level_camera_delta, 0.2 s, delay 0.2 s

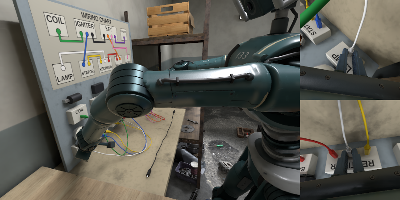R -210 400 848, -52 82 25, -30 10 -95, 13. L -302 403 557, -40 67 63, -25 59 -77, 13. Base. Camera 471, -2 32 95, 100 6 0

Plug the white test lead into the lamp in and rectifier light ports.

R502500499500500499510 L502500499500500499510 B500500500
